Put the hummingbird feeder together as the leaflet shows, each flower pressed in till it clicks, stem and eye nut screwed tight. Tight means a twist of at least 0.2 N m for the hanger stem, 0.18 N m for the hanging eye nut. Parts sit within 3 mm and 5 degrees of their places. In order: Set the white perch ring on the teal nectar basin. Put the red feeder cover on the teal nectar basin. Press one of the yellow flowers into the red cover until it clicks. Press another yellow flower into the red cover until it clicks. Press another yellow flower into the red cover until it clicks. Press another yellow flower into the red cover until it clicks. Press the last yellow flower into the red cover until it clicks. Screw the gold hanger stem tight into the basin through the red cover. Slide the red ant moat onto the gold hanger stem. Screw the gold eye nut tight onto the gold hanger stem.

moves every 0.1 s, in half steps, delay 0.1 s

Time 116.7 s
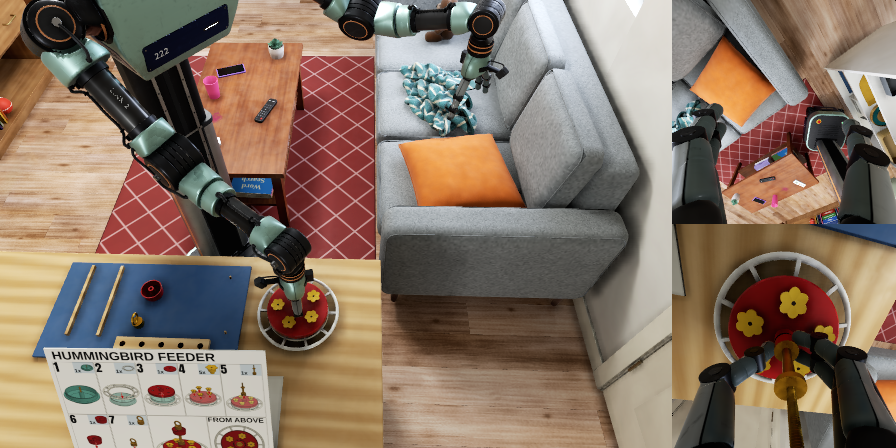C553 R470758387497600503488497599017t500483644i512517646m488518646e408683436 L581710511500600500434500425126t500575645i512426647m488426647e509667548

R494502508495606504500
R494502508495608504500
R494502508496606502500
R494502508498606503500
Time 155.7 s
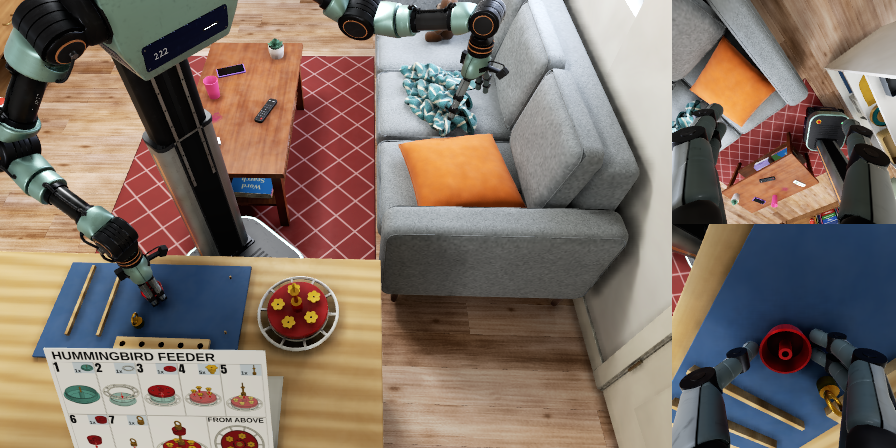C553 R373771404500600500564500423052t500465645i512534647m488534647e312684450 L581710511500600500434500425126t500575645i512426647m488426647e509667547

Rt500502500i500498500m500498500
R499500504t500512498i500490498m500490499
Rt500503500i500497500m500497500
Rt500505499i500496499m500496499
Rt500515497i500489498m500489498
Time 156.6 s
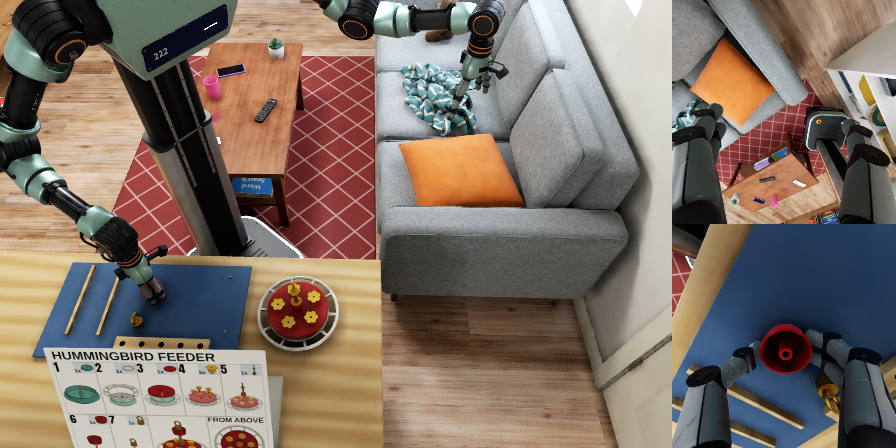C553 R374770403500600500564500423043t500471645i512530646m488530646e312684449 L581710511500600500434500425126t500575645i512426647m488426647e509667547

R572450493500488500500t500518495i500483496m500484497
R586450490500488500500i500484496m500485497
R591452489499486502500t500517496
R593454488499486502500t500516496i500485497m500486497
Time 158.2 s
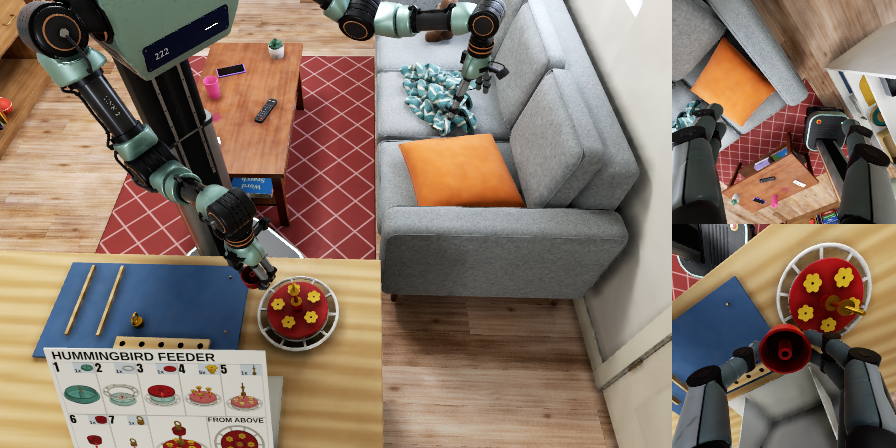C553 R450733391500600500588500452044t500469645i512530647m488530647e392696446 L581710511500600500433500425126t500575645i512426647m488426647e509667547

R587480492500488500500
R562496496
R534510500498496499500
R513512502
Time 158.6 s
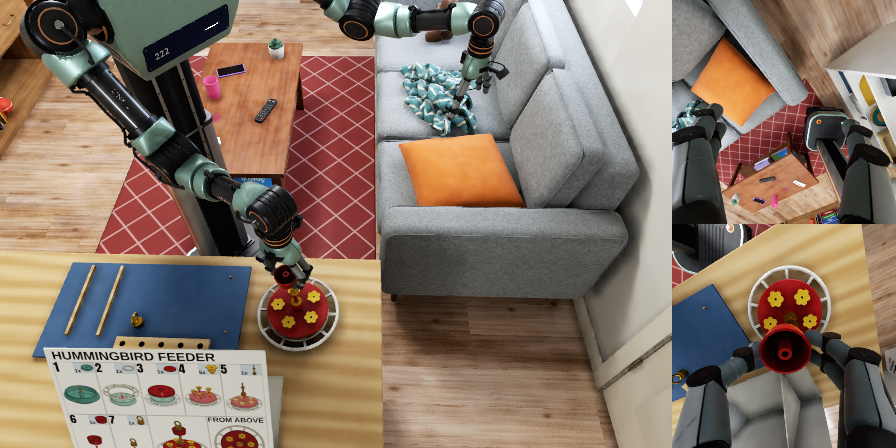C553 R468729388499600501591501460044t500469645i512530647m488530647e406686441 L581710511500600500433500425126t500575645i512426647m488426647e509667547

hold
hold
hold
R498506506
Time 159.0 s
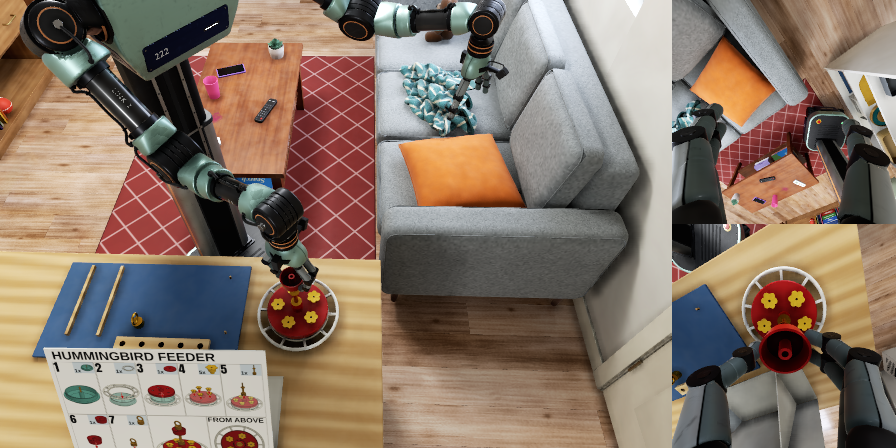C553 R470730388500600500592500460044t500469645i512530647m488530647e407685441 L581710511500600500433500425126t500575645i512426647m488426647e509667548

R498510506
R497512508
R497510508
hold
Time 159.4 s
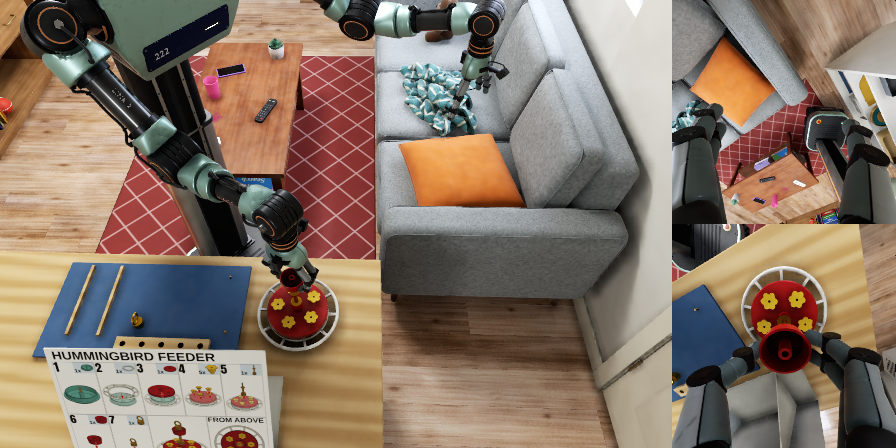C553 R469732388500600500592500460044t500469645i512530647m488530647e407686441 L581710511500600500434500425126t500575645i512426647m488426647e509667547

hold
hold
hold
R499504504
R499510504
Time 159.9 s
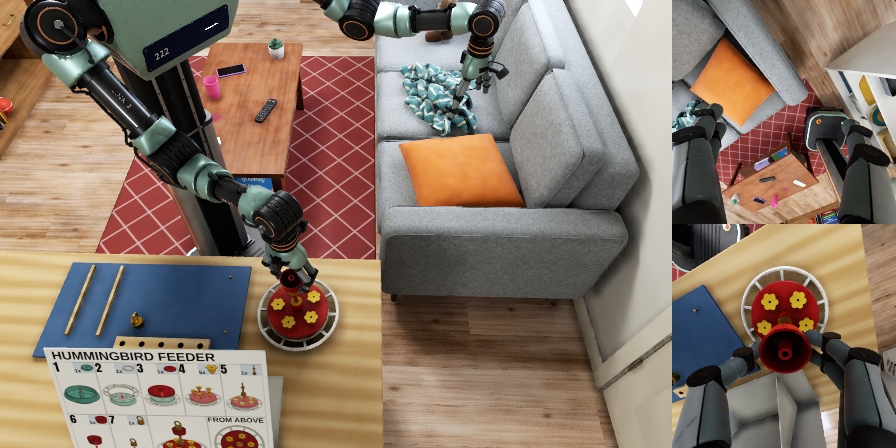C553 R469732388500600500592500460044t500469645i512530647m488530647e407686441 L581710511500600500434500425126t500575645i512426647m488426647e509667547

R499512504
R498512506
R498510506
R499512504
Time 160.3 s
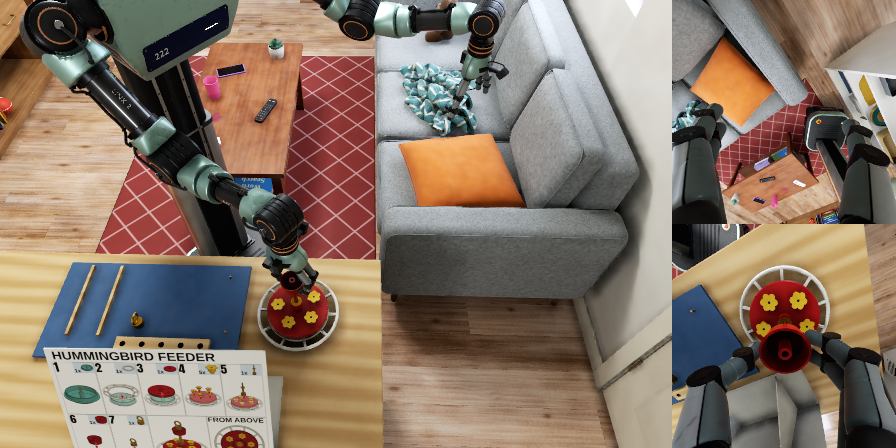C553 R469735388500600500592500460044t500469645i512530647m488530647e406686441 L581710511500600500433500425126t500575645i512426647m488426647e509667547

R499512504
R499510504
R498510506
R498512506
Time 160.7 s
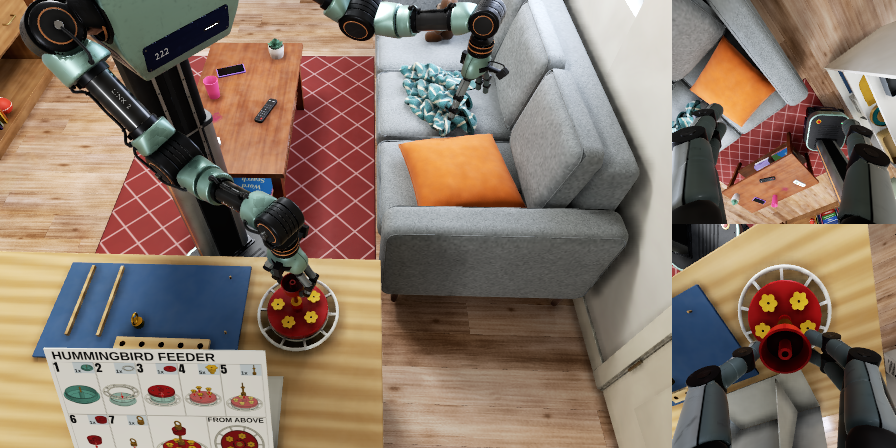C553 R469737388500600500592500460044t500469645i512530647m488530647e406687441 L581710511500600500433500425126t500575645i512426647m488426647e509667547

R498512506
R499512504
R499510504
R499510504
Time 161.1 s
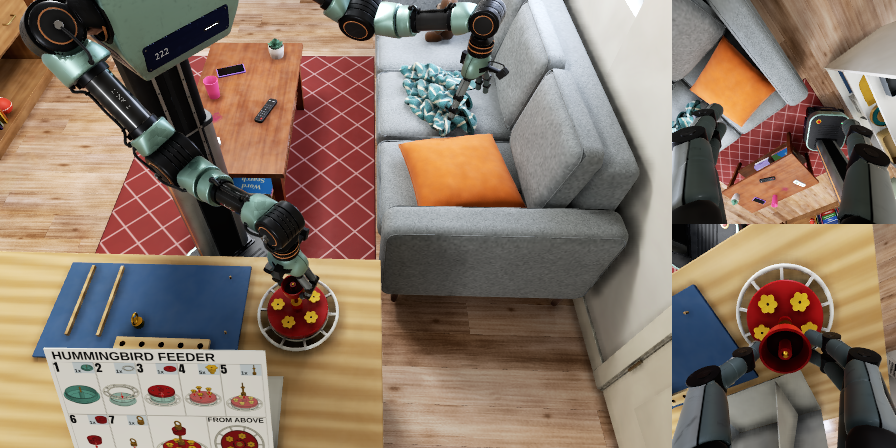C553 R469740388500600500592500460044t500469645i512530647m488530647e406687441 L581710511500600500433500425126t500575645i512426647m488426647e509667547

R498512506
R496510505
hold
hold
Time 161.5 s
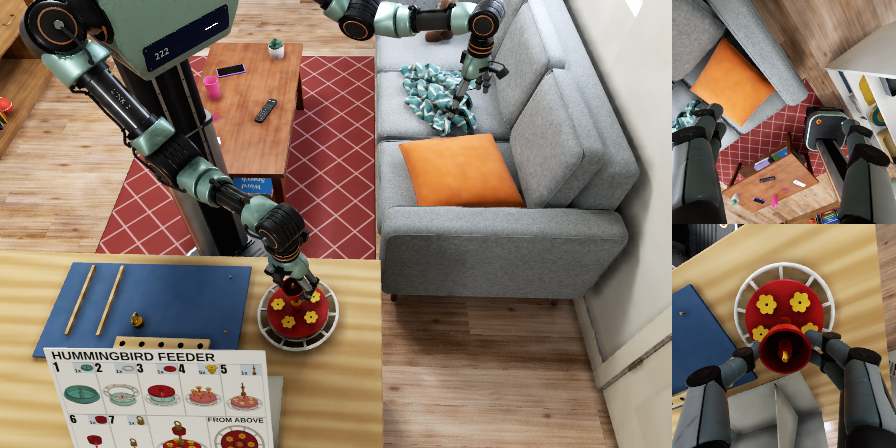C553 R469742388500600500592500460044t500469645i512530647m488530646e406687441 L581710511500600500434500425126t500575645i512426647m488426647e509667547

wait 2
Rt500506499i500495499m500495499
Rt500501500i500500501m500500501
Rt500499500i500501500m500502500
R498498506t500497500i500503500m500503500
R498478506t500496500i500503500m500504500
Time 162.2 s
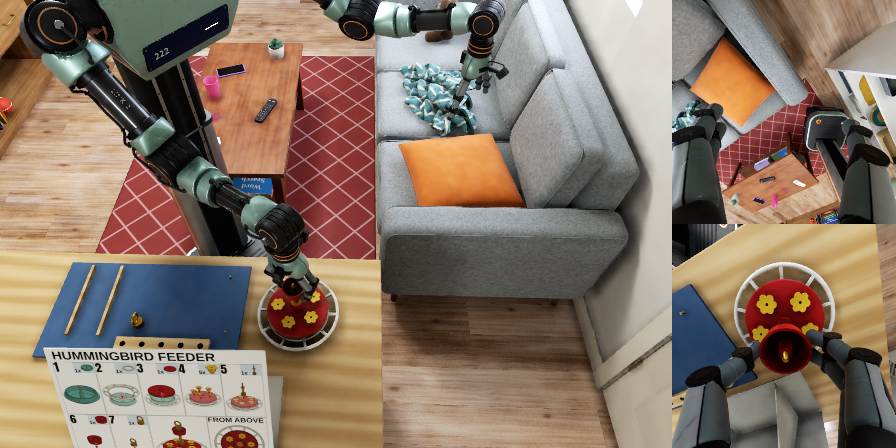C553 R469742388500600500592500460047t500468646i512532647m488532647e406687441 L581710511500600500434500425126t500575645i512426647m488426647e509667547

R495454506t500493500i500507500m500506500
R475444504500494500500i500505500
R450448504500486500500
R421474500500480500500m500501500
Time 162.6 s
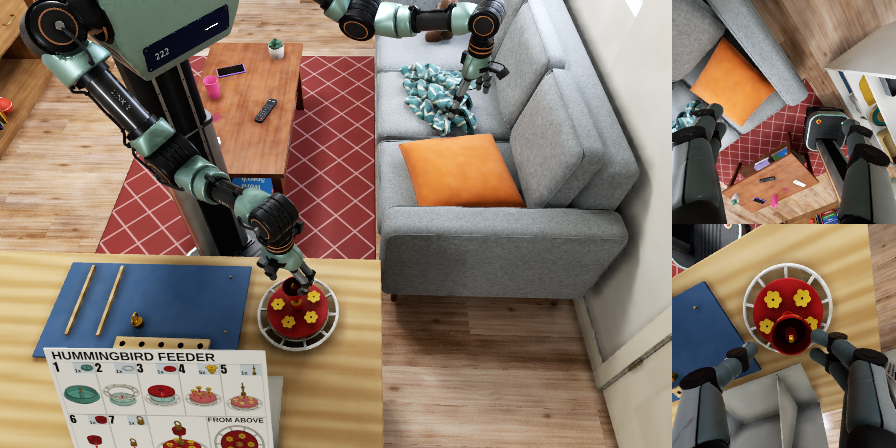C553 R466732388500600500593500463059t500462646i512537647m488537647e405688442 L581710511500600500433500425126t500575645i512426647m488426647e509667547

R401500497500474500500
R389518496500472503500
R392522496500474503500
R394524497500474500500
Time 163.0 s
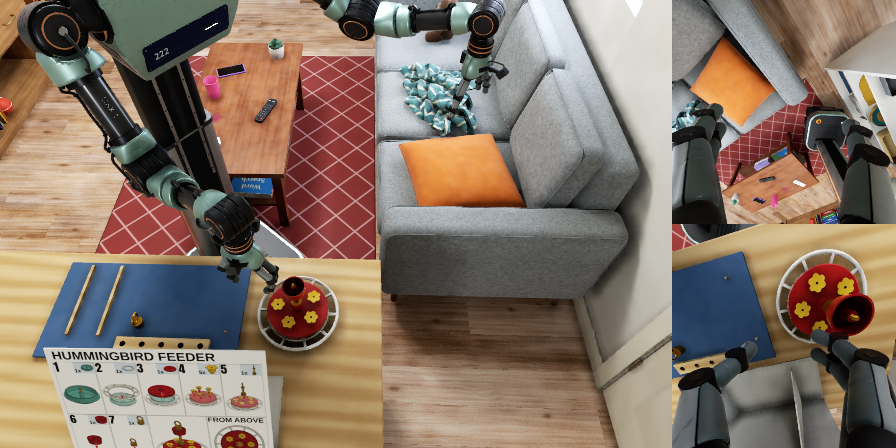C553 R445732387500600500598500481060t500461646i512538647m488538647e389695442 L581710511500600500434500425126t500575645i512426647m488426647e509667547

R392526499500472500500
R392526499499472502500
R395526498499474502500
R395530498502474501500
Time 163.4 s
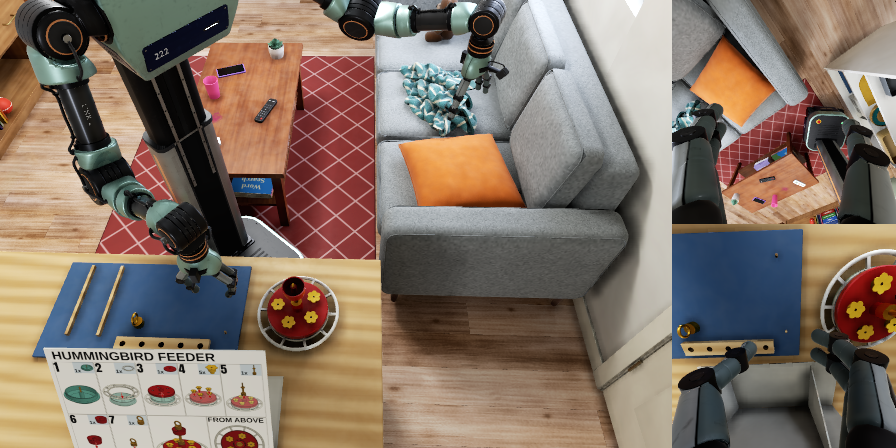C553 R421737385500600499600500501060t500461646i512538647m488538647e364699439 L581710511500600500434500425126t500575645i512426647m488426647e509667547

R395532496502474501500
R393532494500474500500
R394532497500474500500
R395534498500474500500
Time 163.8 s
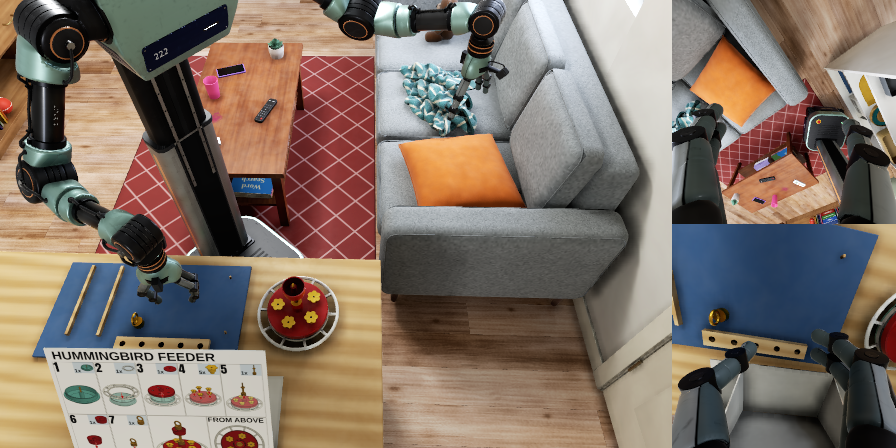C553 R398744383500600500598500521060t500461646i512538647m488538647e335692433 L581710511500600500434500425126t500575645i512426647m488426647e509667547

R396536497500474500500
R399538496499474502500
R406538497499476502500
R428536497500482500500
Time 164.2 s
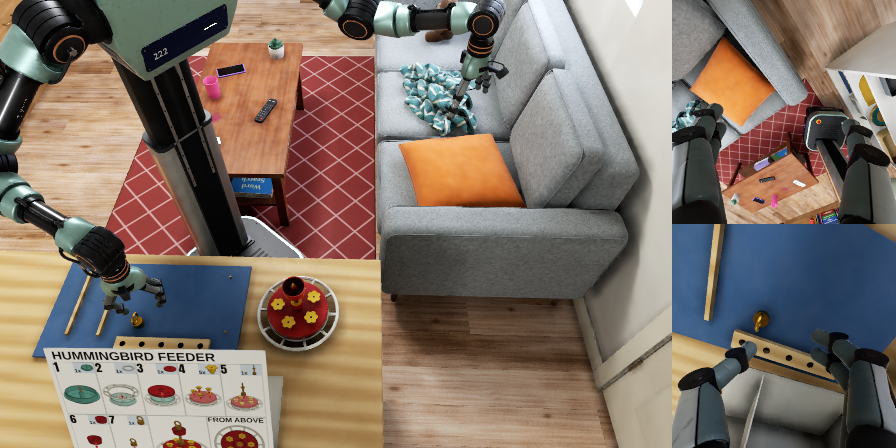C553 R377752382500600500592500540060t500461646i512538647m488538647e313674427 L581710511500600500434500425126t500575645i512426647m488426647e509667547

R454528499498490499500
R476518502
hold
hold
